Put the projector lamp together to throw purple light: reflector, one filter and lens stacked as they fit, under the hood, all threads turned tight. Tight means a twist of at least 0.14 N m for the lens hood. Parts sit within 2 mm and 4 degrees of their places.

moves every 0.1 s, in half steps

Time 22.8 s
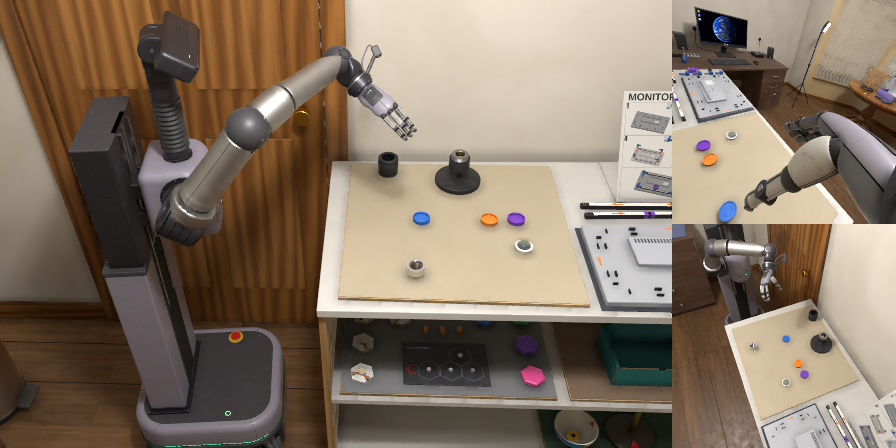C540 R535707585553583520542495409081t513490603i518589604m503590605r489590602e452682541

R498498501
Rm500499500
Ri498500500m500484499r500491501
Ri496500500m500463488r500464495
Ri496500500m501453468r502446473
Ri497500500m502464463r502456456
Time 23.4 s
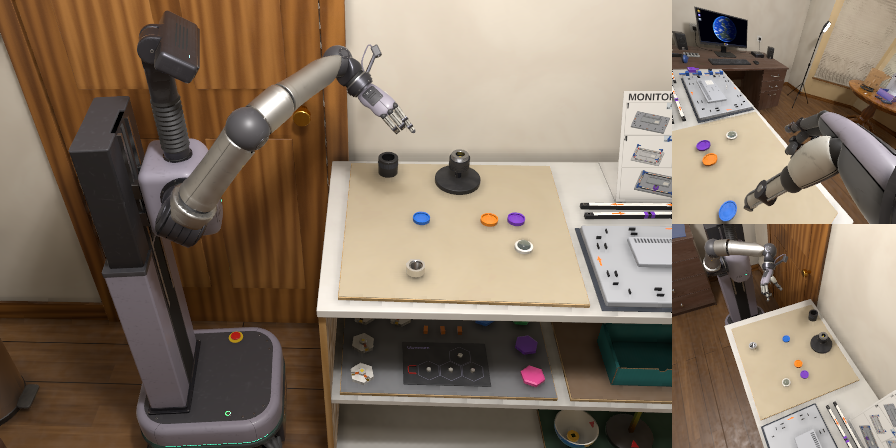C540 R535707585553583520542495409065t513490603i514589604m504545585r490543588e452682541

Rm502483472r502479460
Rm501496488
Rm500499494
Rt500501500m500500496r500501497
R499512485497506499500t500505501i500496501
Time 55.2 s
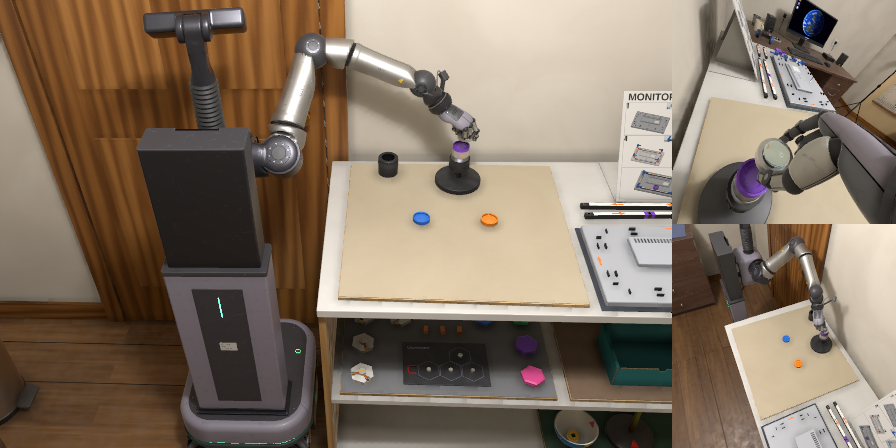C540 R585750633526592528576499434026t513512605i513564605m505537553r491536547e483690644

R491526518
R496510506
hold
hold
hold
R497500499
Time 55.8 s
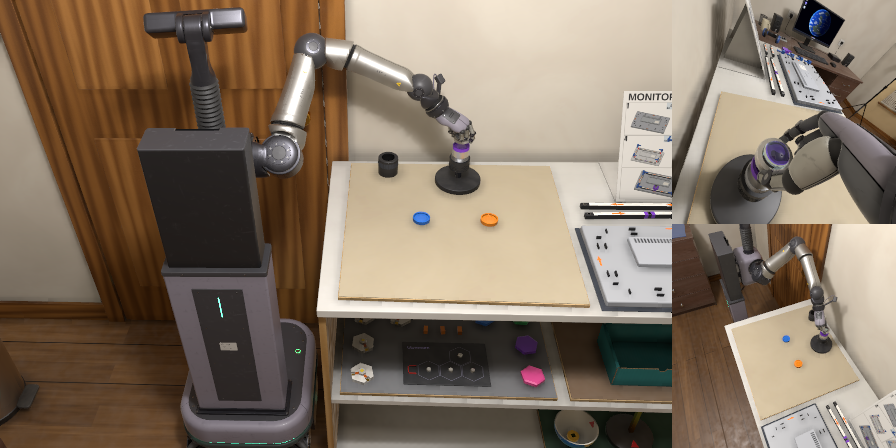C540 R584753636524592529577500436026t513512605i513564605m505537553r491536547e483690645

R496504497499500503500
R496508497497500504500
R496510497
R497510499
R497510499
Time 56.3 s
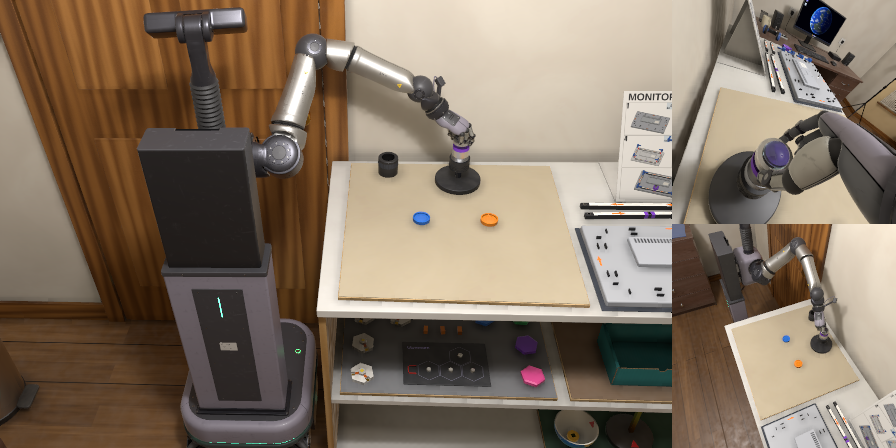C540 R583756636523593528577500436026t513512605i513564605m505537553r491536547e484691645

R497510499
R497510499
R499508498
R499506498
hold
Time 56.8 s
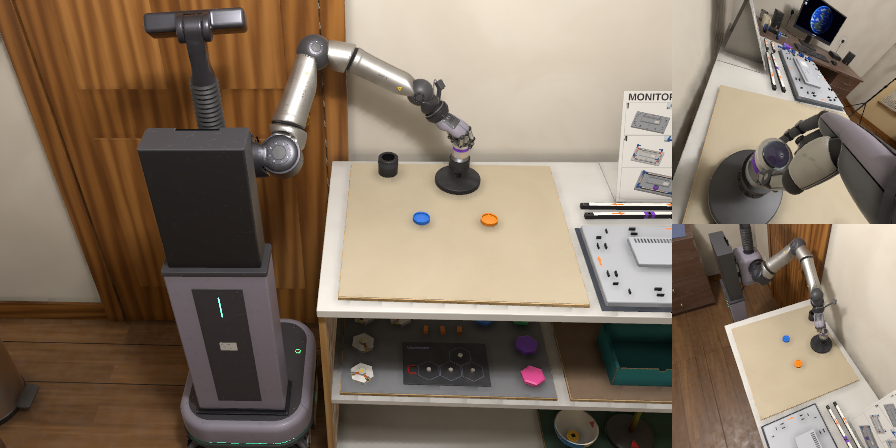C540 R583758635523593528577500436026t513512605i513564605m505537553r491536547e484691645

hold
R498498501t501516498i501484497
Rt500505500i500495500
R498496501t500499500i500501500
Rt500498500i500502500
R497494499t500497500i500503500
R497490499t500496500i500504500
R497476499496494500500t500489500i500512500m500499504r500499504
R498464501490484498500t500484499i500517499m500499506
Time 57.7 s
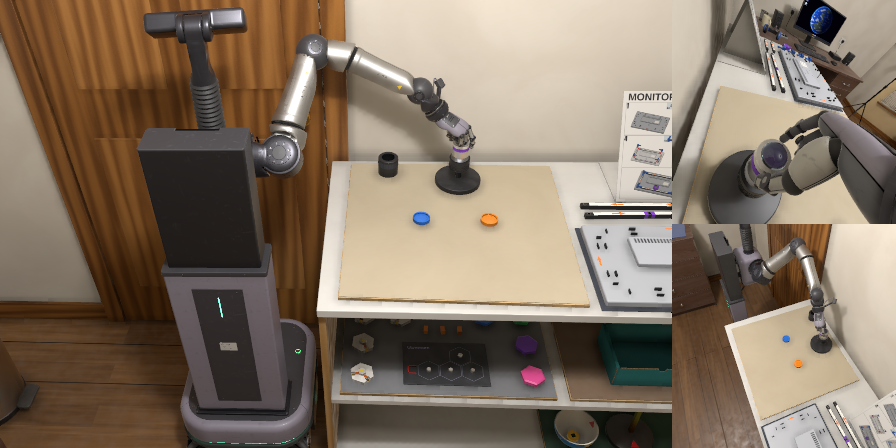C540 R583756635522593528577500437036t513506605i513571606m505537554r491536548e484690645

R495462503479464499500i500514499m500499506r500499504
R493466504471448501500m500500505r500499504
R489472505468434503500m500500504r500499504
R485476505467426506500
R477478507470422506500
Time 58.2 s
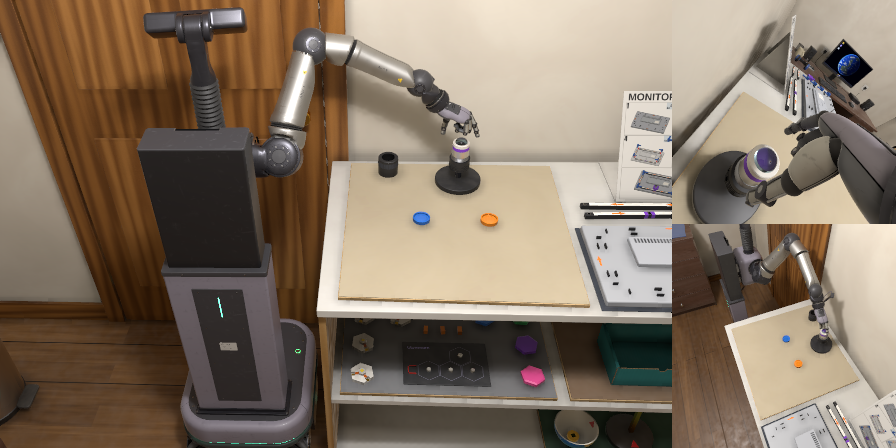C540 R582750636514597517594492466055t513493604i513585605m505536561r491534554e483681634

R469482509474420506500
R463486512479420506500
R461492511481420507500e515470392
R461498511486426507500e510484427
R462500510489432505500e503492462
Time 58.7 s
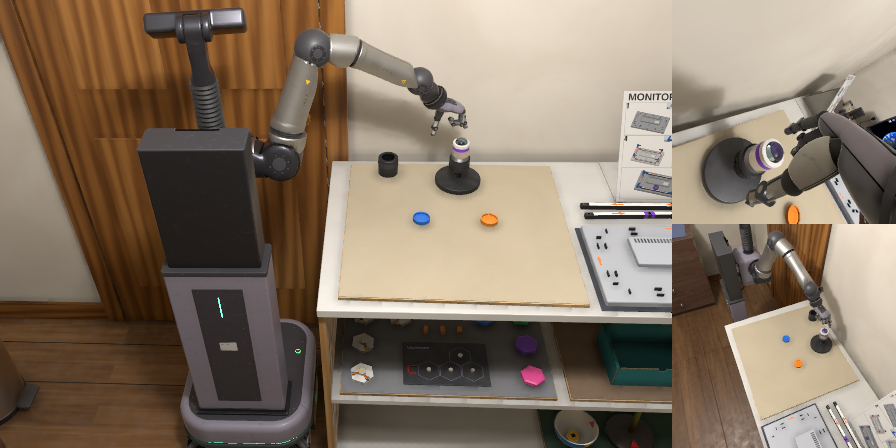C540 R574747638502600503595497532055t513493604i513585605m505536562r491534555e486673612

R461502511493432504500e500496487
R457504513496428502500e502498495
R453508513500424500500e504500498
R448512513501420497500e506502499
R445514515502416495500e508504498
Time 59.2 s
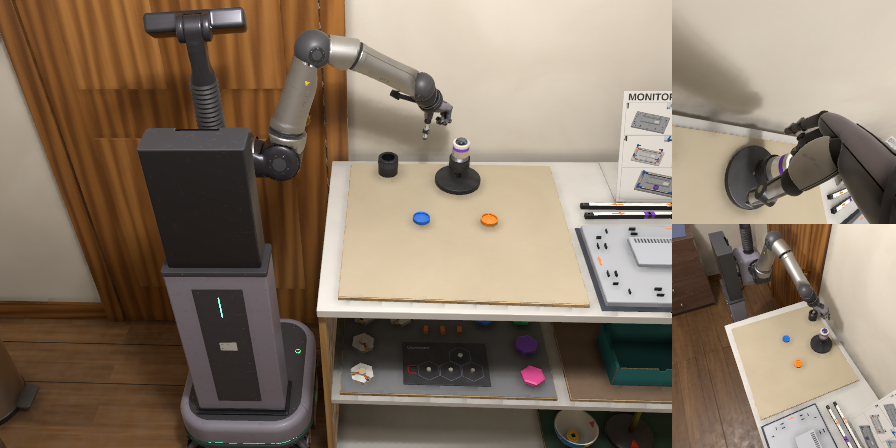C540 R564749640500600501565499576055t513493604i513585605m505536562r491534555e485672610

R440516515504414491500e510504497
R438518516505414488500e510504497
R436522515506416486500e509504500
R431526515504418482500e505504513
R429528516505418479500e497504530
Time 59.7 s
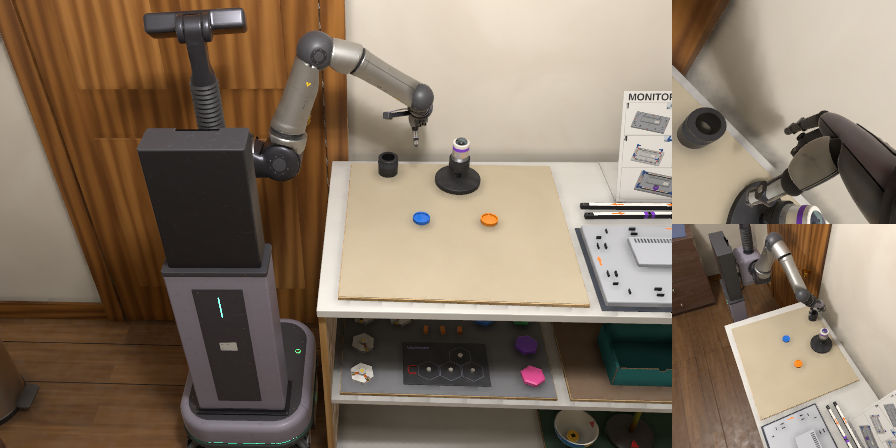C540 R551753643508600506506493600055t513493604i513585605m505536562r491534555e487673610

R424532518503418476500e489506548
R422538519502420472500e482510561
R421548522499424471500e476514568
R424556523498432474500e482514556
R442562518498454483500e500514536
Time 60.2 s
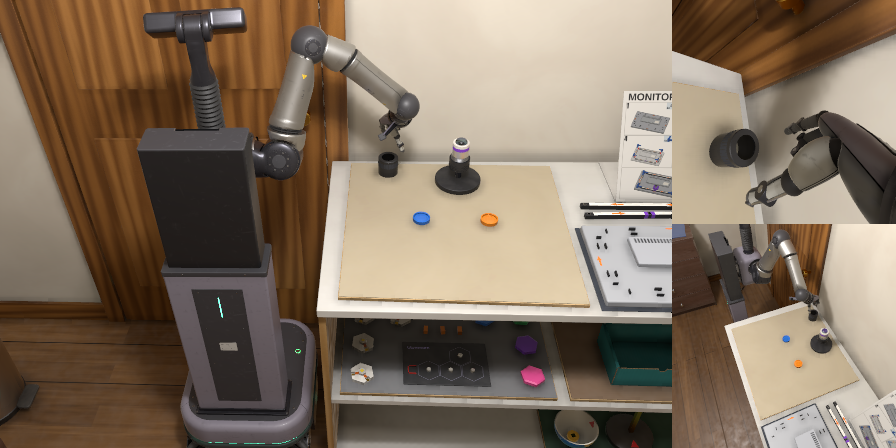C540 R535763648521597516449497586055t513493604i513585605m505536562r491534555e483675622

R466560513500476491500e515512517
R485542505
R495520503
hold
hold
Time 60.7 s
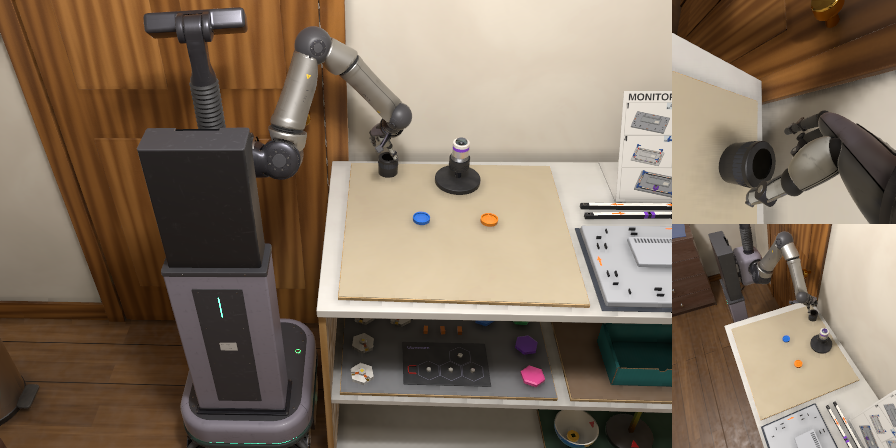C540 R531771650523596518440499580055t513493604i513585605m505536562r491534555e485677624

hold
R502510504
R504522504499500498500
R508534507
R508538507
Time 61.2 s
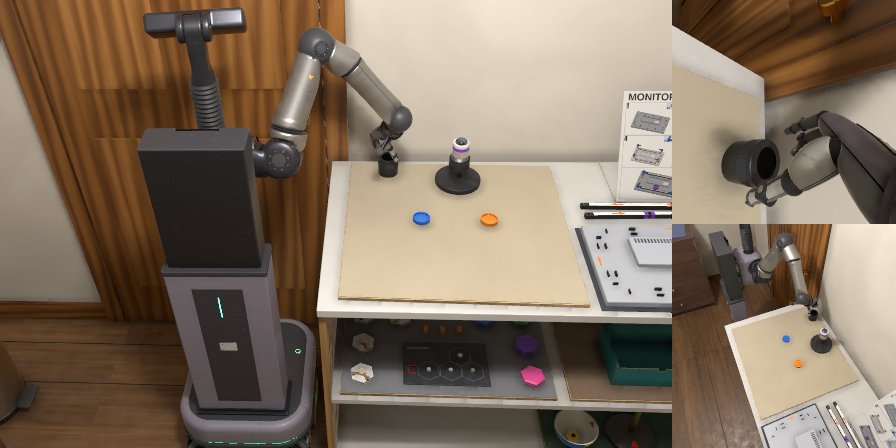C540 R532774650523596518440500580055t513493604i513585605m505536562r491534555e488678625

R508536507
R507530505
R504518504
R501508502
hold
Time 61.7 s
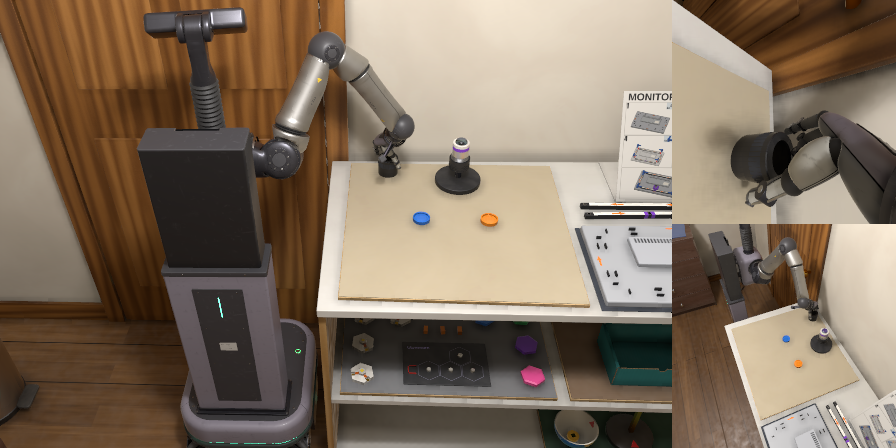C540 R534780652523596518440500580055t513493604i513585605m505536562r491534555e493681625

hold
Rt500507501i500495501
Rt500515501i500486501
hold
Rt500511500i500490500
Rt500499500i500501500
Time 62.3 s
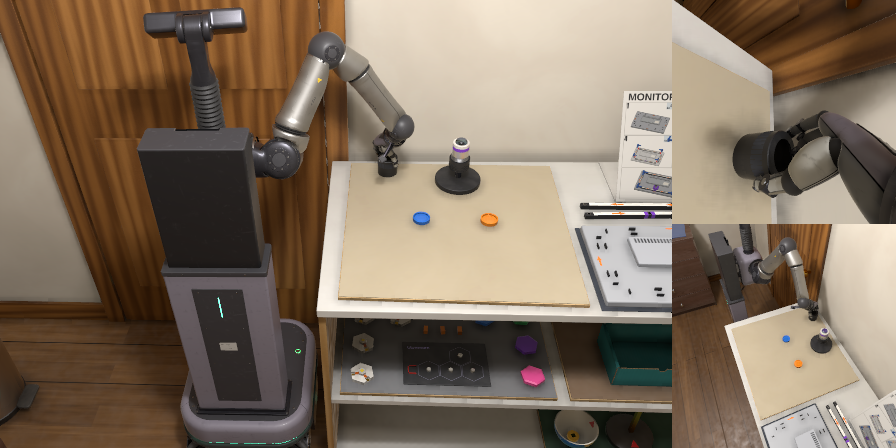C540 R534780652524596518440500580037t513505605i513573606m505536562r491534555e493681625

Rt500506500i500495500m500500499
Rt501515499i501486499m500500497r500500497
Rt501522498i501480498
R497494499m500500497
R497472499t501522497i501478497m500500497r500500498e479490504
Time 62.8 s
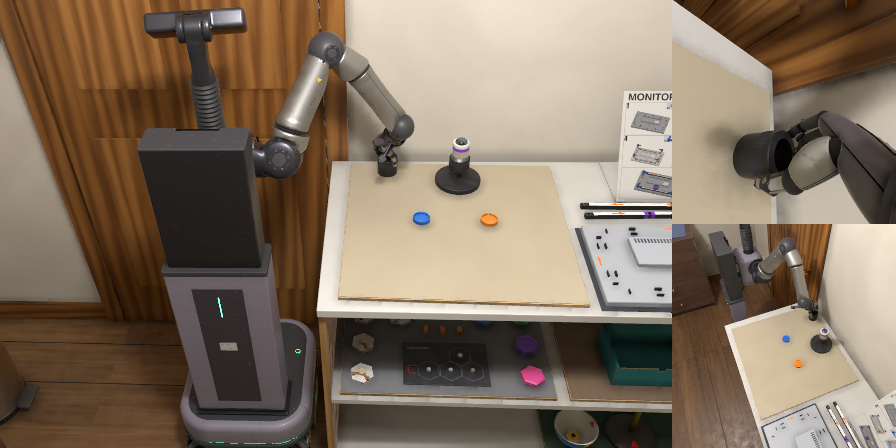C540 R534780651523596518440500580034t513507605i513571606m505536559r491534552e493681625

R500440500500502500500r500500498e460480500
R506402499500506500500m500500497r500500498e440470497
R515376495500510500500r500500498e434468489
R538364487500512500500e445478494
R562366480500514500500m500500498r500501498e474496506
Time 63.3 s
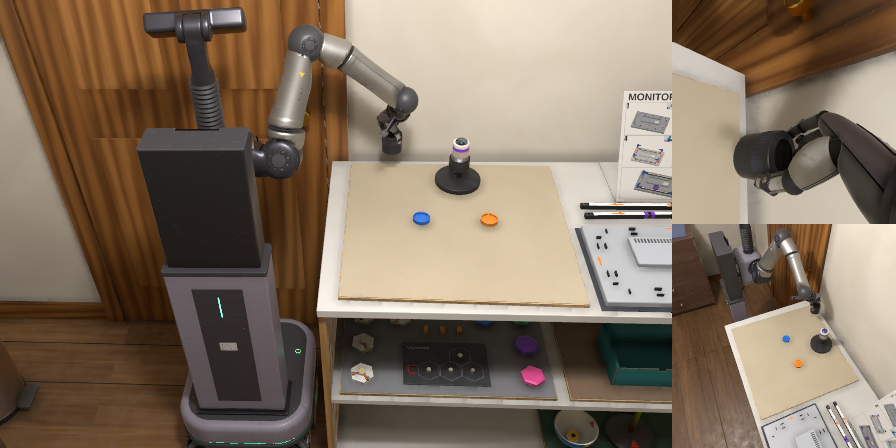C540 R538757650525596516445500583033t513508605i512571606m505536555r491534549e481675624

R591384472500514500500e517508503
R614406464500516500500e556516492
R633434457500516500500t500522497m500501499r500501499e589526477
R640456454500516500500e607540473
R638474455500514500500e612556481
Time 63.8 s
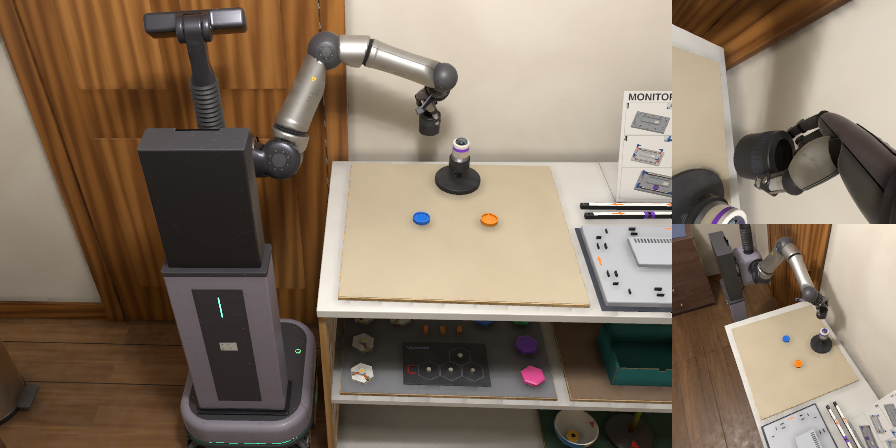C540 R564740642525596513455500589034t512508605i512571606m505537553r491536548e493679622

R628486460500512500500e606564480
R601504469e589560477
R571518477501504497500
R538520487
R515510495501502497500
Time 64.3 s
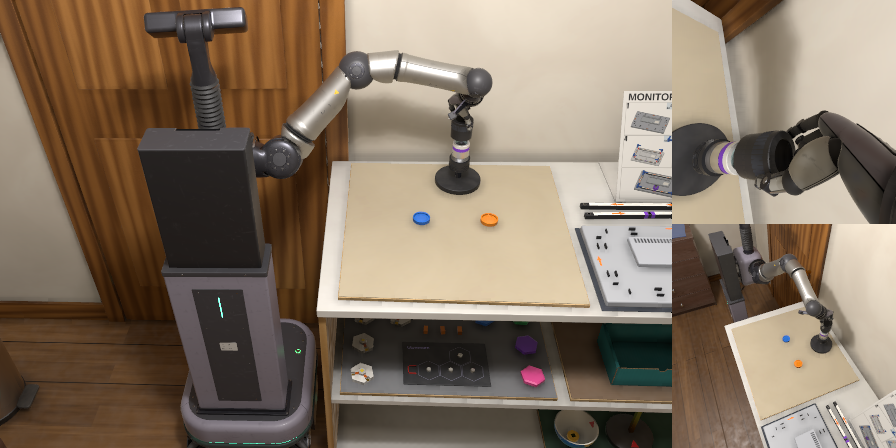C540 R582741636526596512458500591034t512508605i512571606m505537553r491536548e510690618

hold
hold
R497500499
R498506496
R497512495
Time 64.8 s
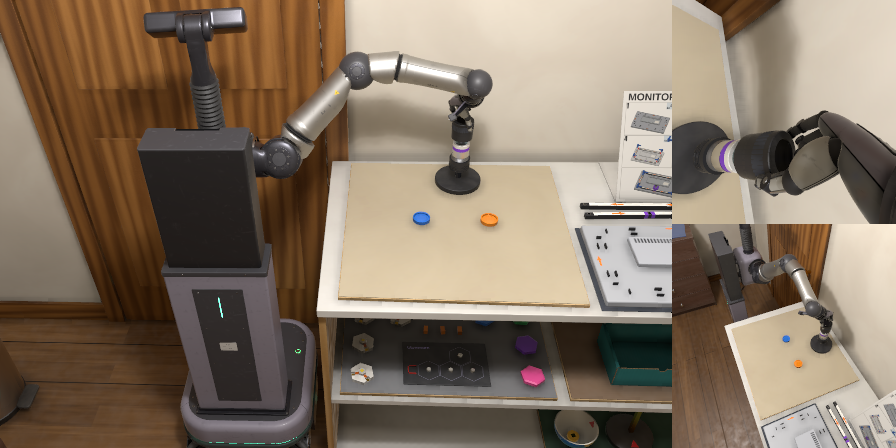C540 R583742636526596512459500591034t512508605i512571606m505537553r491536548e511691617

R497518495
R498520496
R497524499
R497526499
R497530499
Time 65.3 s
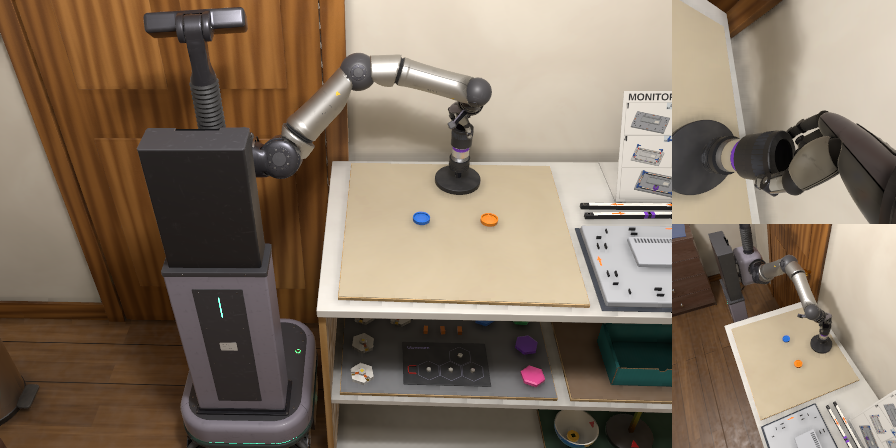C540 R583748635527596512459500591034t512508605i512571606m505537553r491536548e511691617

R497530499
R498530501
R498528501
R498526501
R497524499
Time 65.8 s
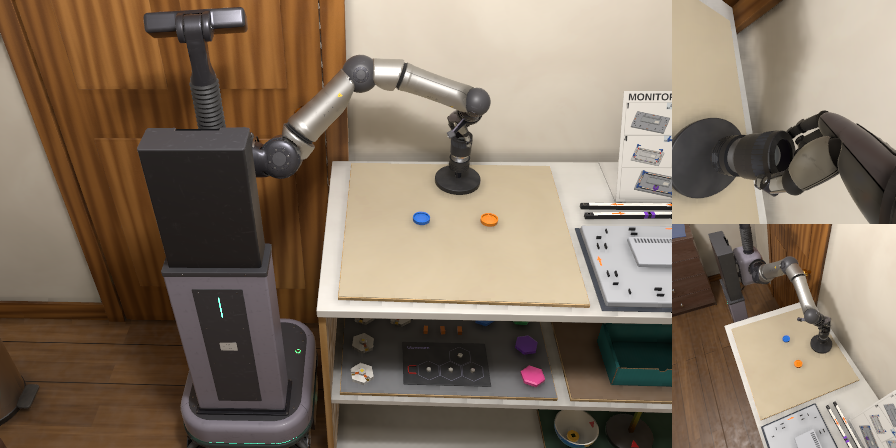C540 R583754635526596512459500591034t512508605i512571606m505537553r491536548e513693617

R497520499
R496516500
R496508502
hold
hold
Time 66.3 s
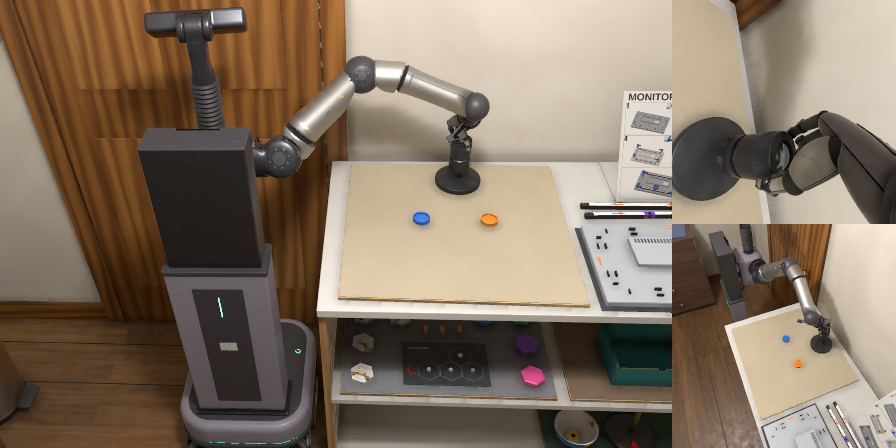C540 R583757636527596512459500591034t511508605i512572606m505537553r491536548e513693618

R497498499500506500500
R497498499500514500500
R497498499500526500500
R497498499500538500500
R496498502500560500500e461476533
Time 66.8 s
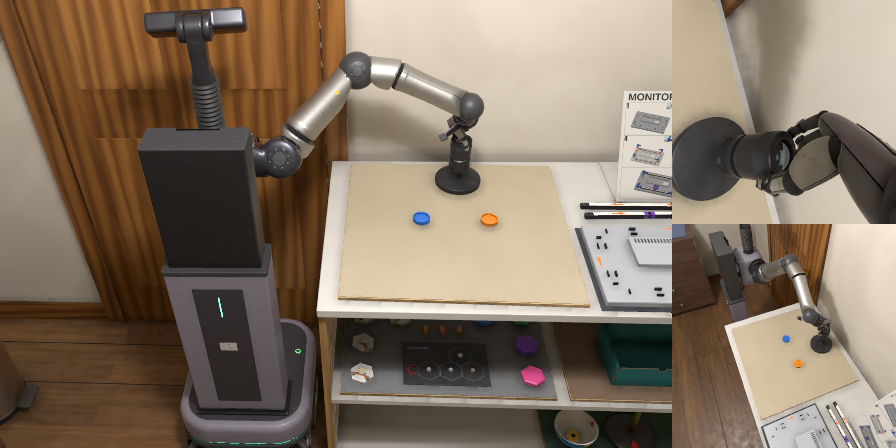C540 R583757636528596507475500597034t511508605i512572606m505537553r491536548e511691619

R497498504500582500500t503521497m500501499
R497500504500596500500
R497500504500600500500e432490570
R497500504500600500500
R499500503499600498500
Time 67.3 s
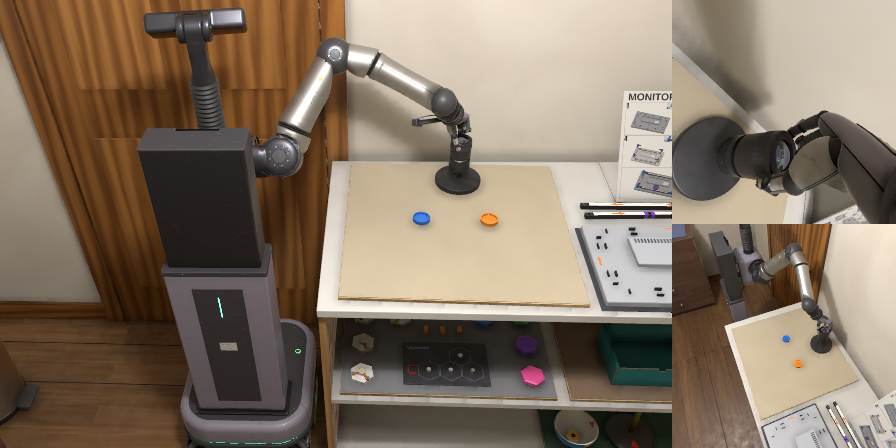C540 R583757636527596489538500593034t511509605i512572606m505538552r491536547e497687632

R499498503499602498500e441536592
R501498502500596500500
R499500503500568500500
hold
R497498499
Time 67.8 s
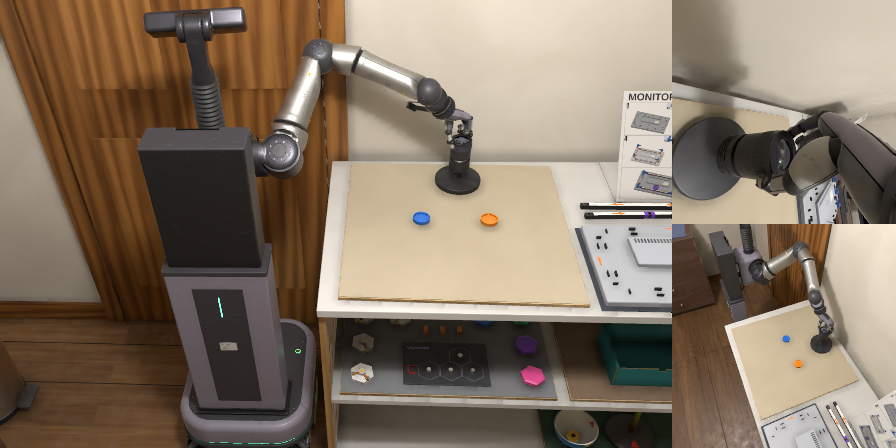C540 R583757636516596476583500555034t511509605i512572606m505538552r491536547e488695647

hold
hold
R499498498500496500500t502515498i502483498
R500498500500490500500t501505500i501494500
R500498500500480500500t500499500i500501500
R497498499500466500500t499498500i499502500e518478469
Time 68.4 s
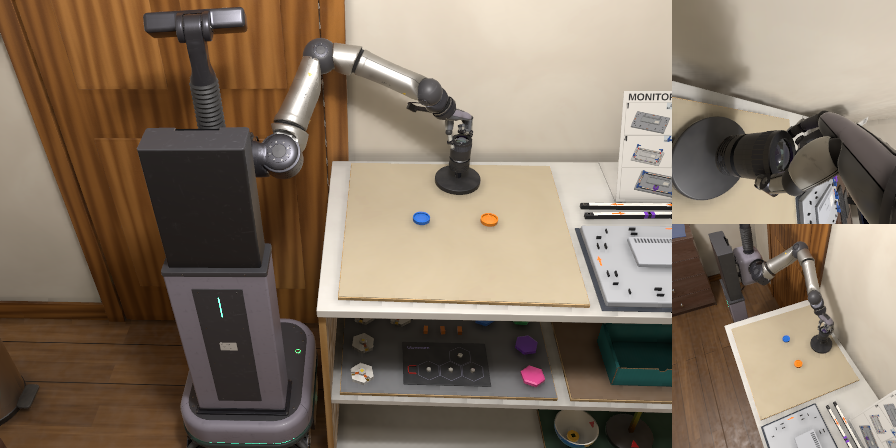C540 R583757636517596477581500559036t512507605i512573605m505538552r491536547e489694646

R496498497505440506500t499498500i499504500
R498498496511414512500t499497500i500504500e567468410
R499498494514396518500t500493500i501505500m500499504r500499503
R502498495511390521500i501502500m500499505r500498505
R500498496507388523500t501496500m500500505r500498506e601536413
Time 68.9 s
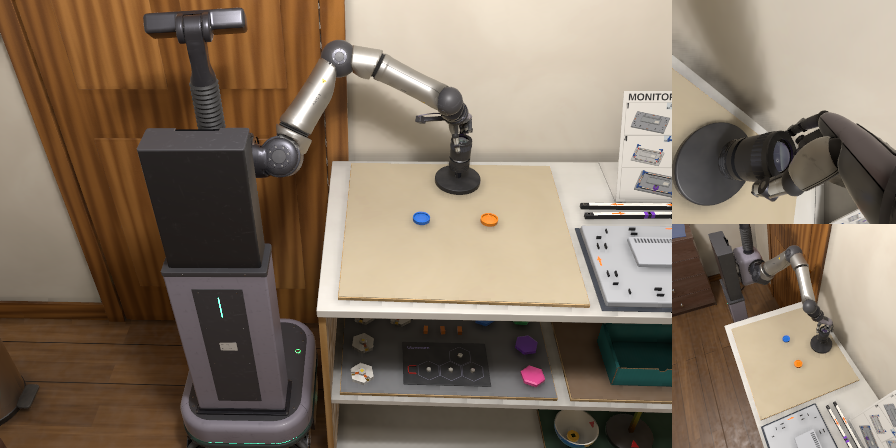C540 R583757636517598494531500595045t512500605i512579605m505537555r491535550e502689628

R499498498503390523500m500500505
R499500498498396523500m500500505r500500503
R499500498496402522500t500501500i500501500m500499504
R498498496495426516500
R498498496497458508500r500500501
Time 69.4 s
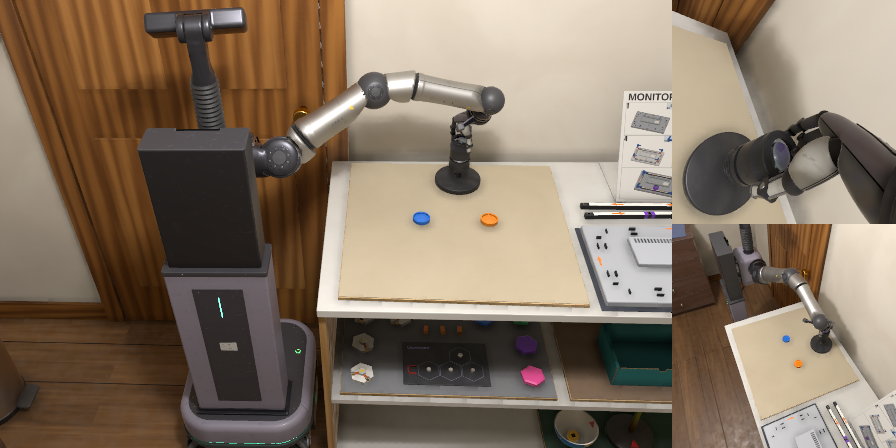C540 R583758636501600500456500590046t512499605i512579605m505537562r491534555e522705615

hold
hold
hold
hold
R499498503500506500500t500508500i500492500
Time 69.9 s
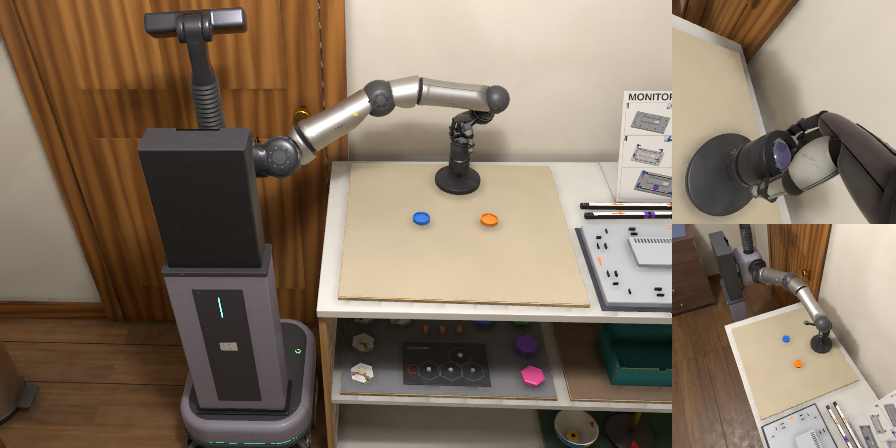C540 R583758636500600500451500587045t512500605i512579605m505537562r491534555e524708614

R497496504500512500500t500511500i500489500
R497496504500522500500t500510500i500489500
R497496504500536500500t500499500i500501500e480470517
R497496504500564500500t501504500i500497500m500500499r500500499
R499498503500592500500t502511500i501491500m500500497r500500497
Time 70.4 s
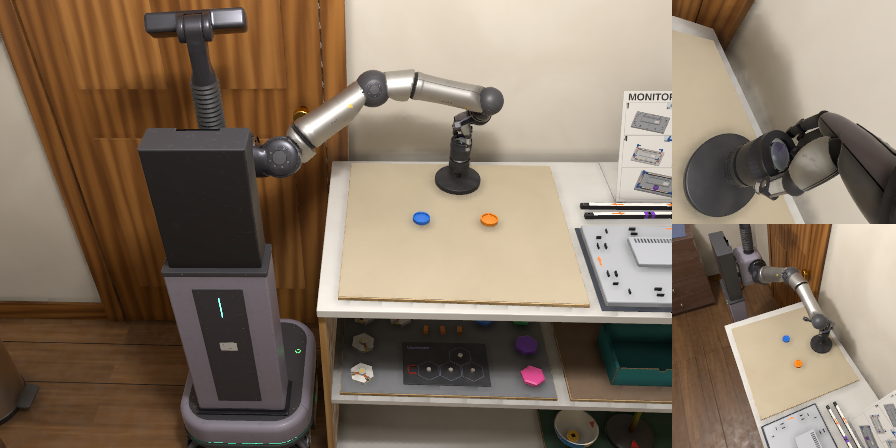C540 R583757637500600500477500597037t511504605i512572606m505537562r491534555e520702616

R498498501500608500500t502514500i501488500e432434548
R497498499499616498500t502516499i501487499m500500497
R497498499499616498500t502516499m500500497r500500498
R496498500500618500500r500500498e423476575
R497498499500616500500m500500497r500500498
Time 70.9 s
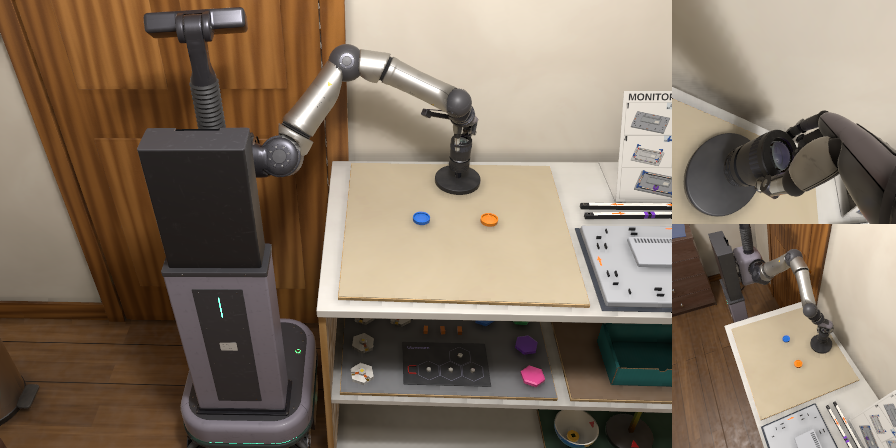C540 R583758636500600500559500581035t511506605i512571606m505537557r491534551e505690628

R498498501500616500500i501486499r500500498
R498496501499616498500e433538601
R496498502499610498500t503514499m500500498r500501498
R496498502499578498500
hold
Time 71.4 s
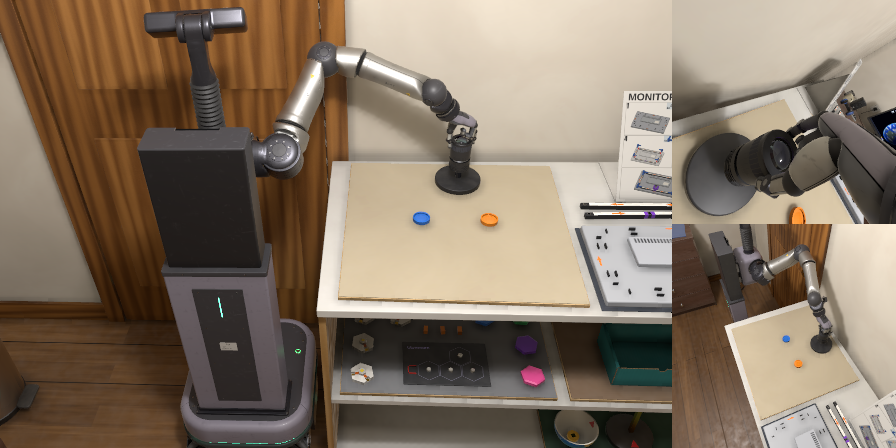C540 R583758636501600500598499518035t511506605i512571606m505537554r491535549e491697647

R498496501500512500500m500501499r500501498
hold
hold
R496498502500496500500t502510499i501489499
R496496502500492500500t500504500i500496500
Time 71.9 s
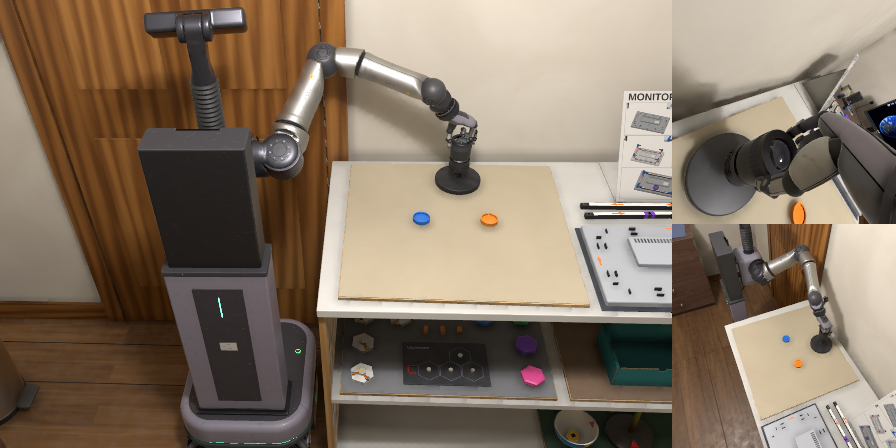C540 R583758636500600500599500517036t511506604i512571605m505538553r491536547e490698649

R496496502500480500500t500499500i500501500r500500501
R496496502500464500500t500498500i500502500
R496498502500432500500t500497500i500503500e535462442
R497498499500402500500t500496500i500504500
R499498498500382500500t501496500i501505500m500499504r500499503
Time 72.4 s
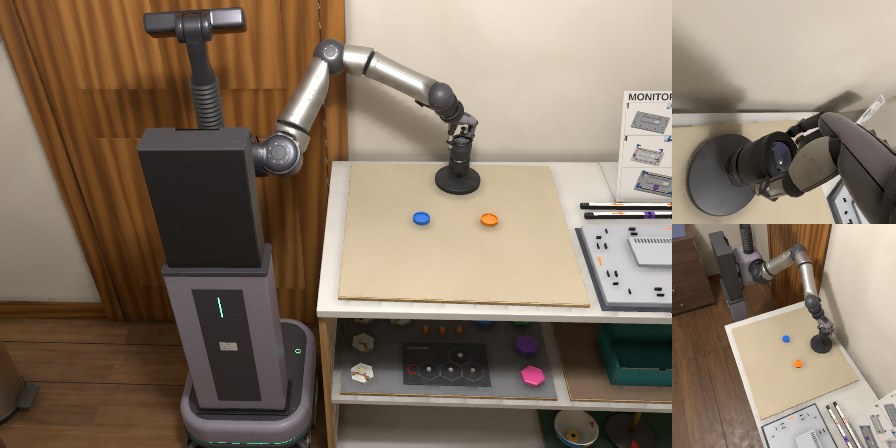C540 R583757637500600499587500550041t511503604i512575606m505538553r491536548e495692640

R499498498500374500500t501497500m500500505r500499504e581492403
R497498499500372500500t501498500m500500505r500499505
R496500502500372500500m500500505r500499504
R496500500502374499500m500499504r500499504e585554432
R497500499502376499500
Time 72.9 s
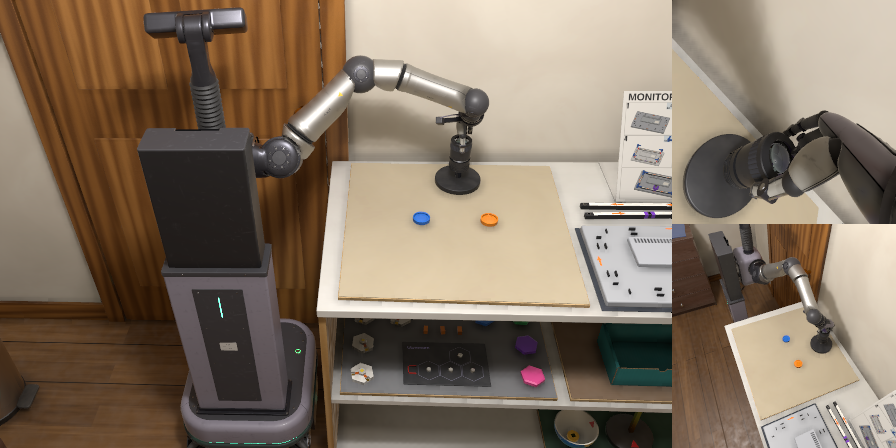C540 R583757637501600500499500600046t512499604i513579605m505537561r491534555e513695621

R496498497500386500500m500500502
R496498500500394500500
R496498500500414500500
R497498499500448500500
R497498499500478500500
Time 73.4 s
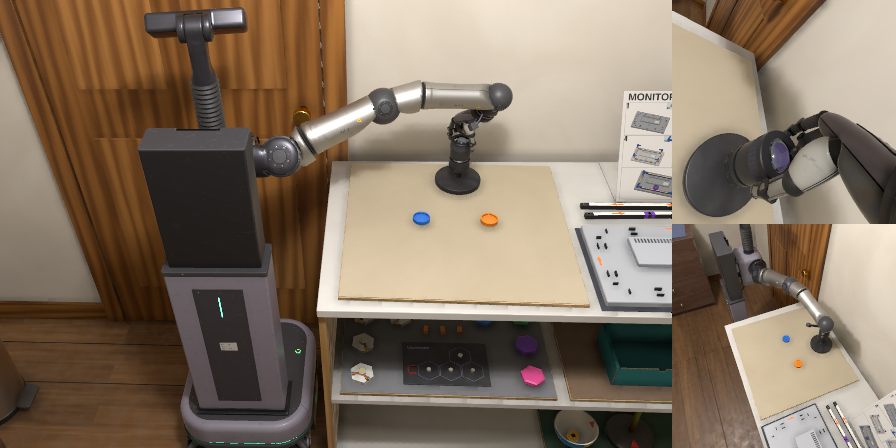C540 R583758636501600500438500579046t512499604i513579605m505537562r491533555e526713613

R497496499
R496496500
hold
R497500499500502500500t500507500i500494500
R497500499500506500500t500512500i500489500
R497498499500514500500t500512500i500489500
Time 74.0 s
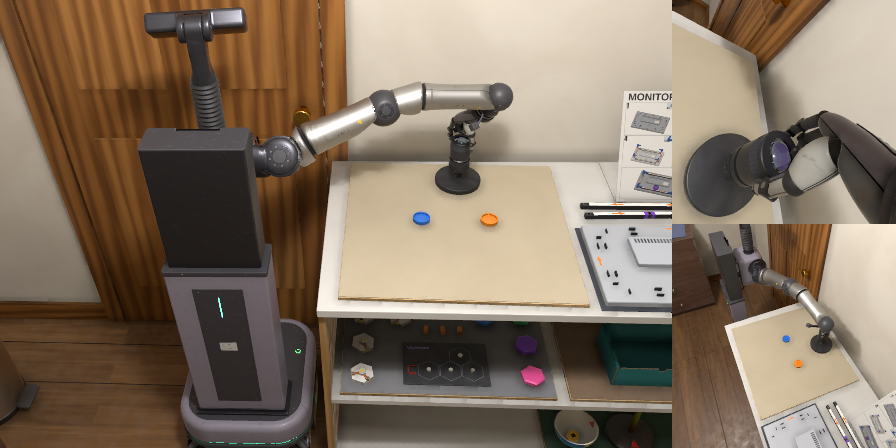C540 R583758636500600500438500579038t512504604i513573606m505537562r491533555e527714612

R496498502500526500500t501502500i500499500
R496498502500546500500t501506500i500496500m500500498r500501498e471448519
R496498502500578500500t502512500i501490500m500500497r500500497
R498498501500606500500t502514500i501489500
R497496499500622500500t502517499i501487499m500500497r500500498e423414548
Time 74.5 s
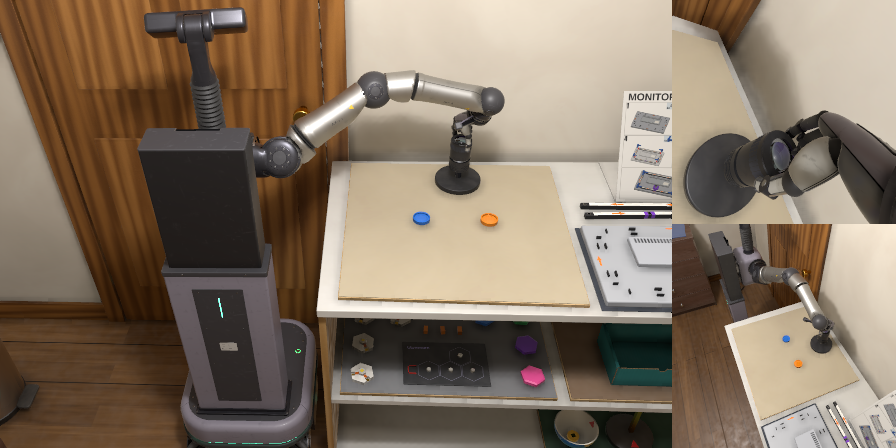C540 R583758636500600500476500597036t512505605i513570606m505537560r491534553e519701616

R497498499500628500500t502518499m500500497r500500498
R497498499499628498500r500500498
R497498499499628498500t502516499m500500497r500500498e417470580
R497498499500628500500i500486499r500500498
R498498501500628500500
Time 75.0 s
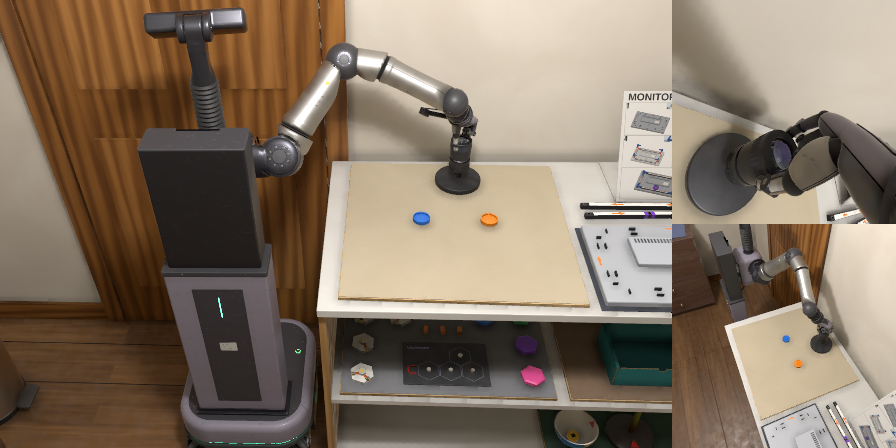C540 R583758636500600500566500575035t512507605i513572606m505537556r491534550e501690631

R498498501500628500500m500500498r500501498e428544610
R498498501499610498500
R498498501499572498500
Rt502514499m500501498r500501499
hold
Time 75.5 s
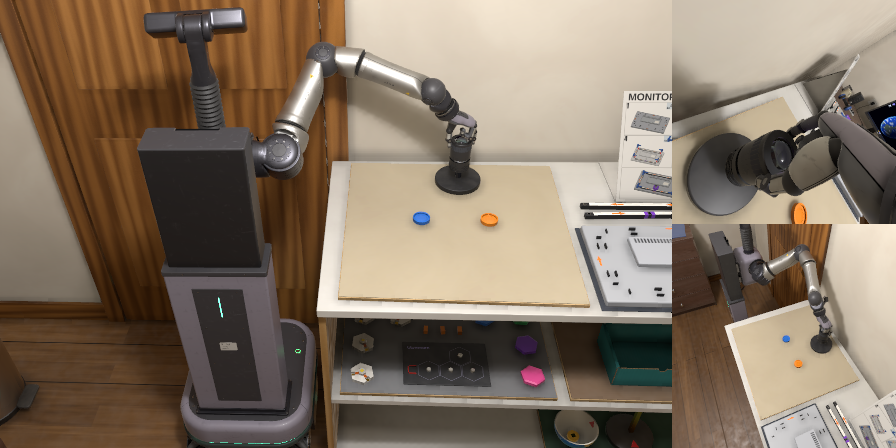C540 R583758636500600500599500515035t512507605i512572606m505537553r491535548e490698648

hold
R497498499
R497498499500498500500t500509500i501491500
R497498499500494500500t500501500i500498500
R499498498500488500500t500499500i500501500
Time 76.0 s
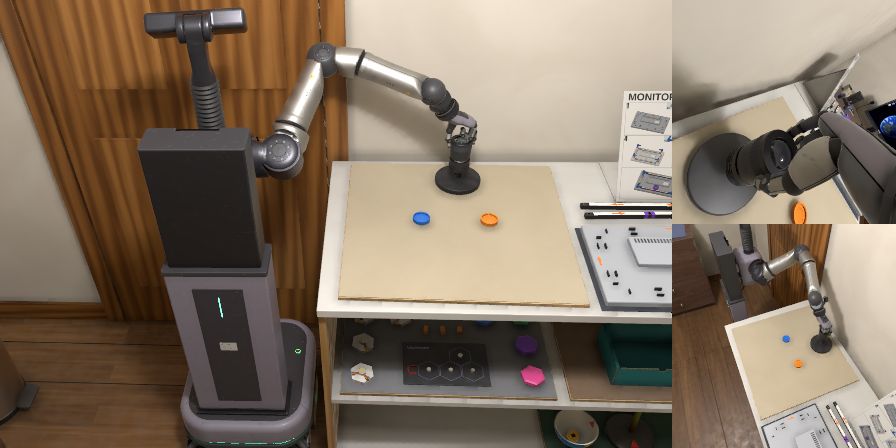C540 R583758636500600500599500517036t513506605i512573606m505538552r491536548e490698648

R499498498500476500500t500497500i500502500
R497498499500456500500t500497500i500503500e523472461
R497498499500424500500t499495500i500505500m500499502r500499501
R497496499500396500500t500495500m500499505r500499504e560460411
R498496501500378500500i501503500r500498505
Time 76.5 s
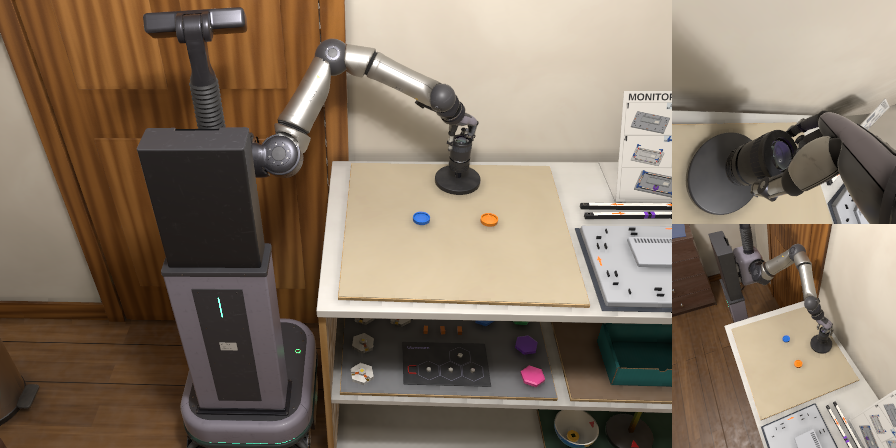C540 R583758636500600499579501562044t512500605i512578606m505537555r491534550e496691638

R498498501502372499500m500500505r500499505e582498405
R498500501502372499500m500500505r500500504
R497500499502372499500m500500505r500500503
R497498499500372500500e584564435
R496498497500376500500
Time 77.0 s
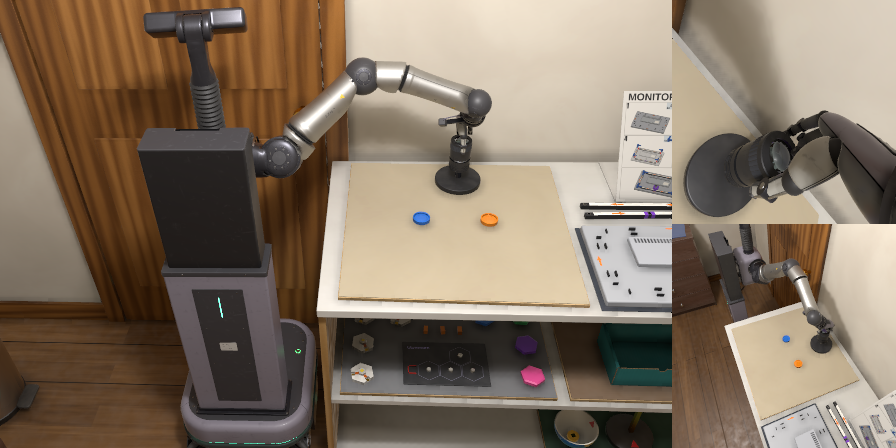C540 R583757636500600500493500600046t513499605i513579606m505537562r491534555e514695619

R495498498500388500500
R496498500500398500500
R497498499500424500500
R496498497500458500500
hold
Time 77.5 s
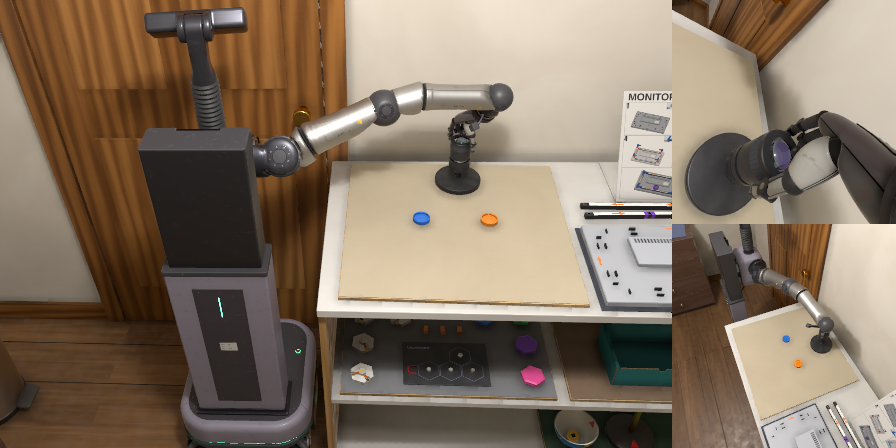C540 R583758636500600500438500579046t513499605i513579606m505537562r491534555e527714612

R496496500
hold
hold
hold
R496500502500504500500t500508500i500492500
